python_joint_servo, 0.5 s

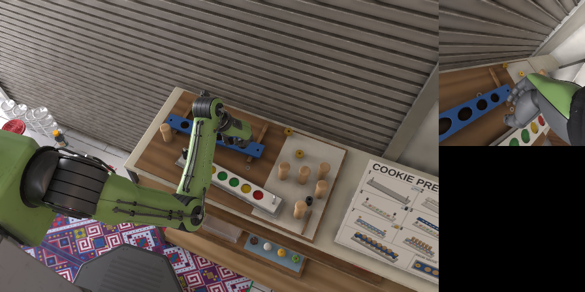R joints 16 25 102 -105 62, 491 -358 113, -6 15 -99, 41 -90 -16, 30, tips 14 25 124, 23 69 126, 6 69 125, -10 40 66. Torso joints 802. Base. Camera -167 -565 1210, 49 19 -85, 30 -95 -4
arm.servo_j([0.271, 0.434, 1.781, -1.832, 1.078])
arm.gripper.move(0.030)
arm.move_thumb(0.014, 0.025, 0.124)
arm.move_index(0.023, 0.069, 0.126)
arm.move_middle(0.006, 0.069, 0.125)
arm.move_ring(-0.010, 0.040, 0.066)
torso.move(0.802)
base.move(0.000, 0.000, 0.000)

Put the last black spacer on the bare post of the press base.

arm.servo_j([0.420, 0.588, 1.408, -1.872, 1.348])
arm.gripper.move(0.029)
arm.move_thumb(0.015, 0.025, 0.124)
arm.move_ring(-0.010, 0.040, 0.065)
